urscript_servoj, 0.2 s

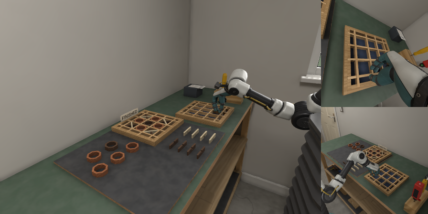R joints 12 21 105 -5 -90 45, 468 -407 67, 0 0 -100, 70 -72 0, 12, tips 15 33 125, 23 60 126, 6 60 126, -10 40 66, -21 39 59. Torso joints 396. Base. Camera 379 606 469, 37 -86 -36, -92 -39 -2
servoj([0.2155, 0.3684, 1.8348, -0.0957, -1.5790, 0.7837])
rq_move(223)
set_thumb([0.015, 0.033, 0.125])
set_index([0.023, 0.060, 0.126])
set_middle([0.006, 0.060, 0.126])
set_ring([-0.010, 0.040, 0.066])
set_little([-0.021, 0.039, 0.059])
set_torso([0.396])
set_base([0.000, 0.000, 0.0000])

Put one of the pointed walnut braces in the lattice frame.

servoj([0.2150, 0.3679, 1.8340, -0.0966, -1.5778, 0.7839])
set_thumb([0.015, 0.034, 0.125])
set_index([0.023, 0.060, 0.125])
set_little([-0.021, 0.040, 0.059])
set_base([-0.019, 0.009, 0.0963])
